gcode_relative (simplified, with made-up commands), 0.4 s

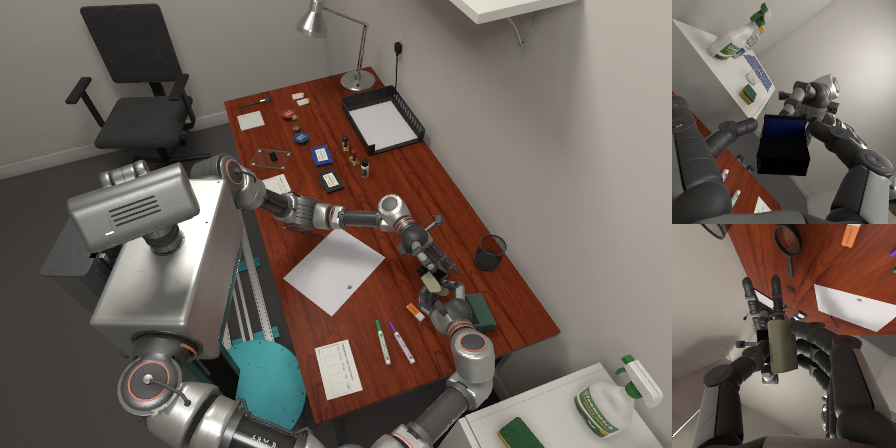R 628 52 257, -15 88 -45, -71 -41 -57, 25, tips 0 -23 145, 23 16 146, 0 20 146, -23 20 146. L 633 100 268, 46 -89 1, -52 -26 81, 57, tips 0 38 135, 23 -102 130, 0 -37 136, -23 -101 131. Base. Camera 444 -467 1203, -7 61 -79, 100 4 -5

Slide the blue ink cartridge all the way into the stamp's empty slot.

T1 G91 G1 X0.0 Y0.0 Z0.0 A0.0 B0.0 C0.0 S9.6
T2 G91 G1 X-5.9 Y13.8 Z0.0 A0.0 B0.0 C0.0 S57.6
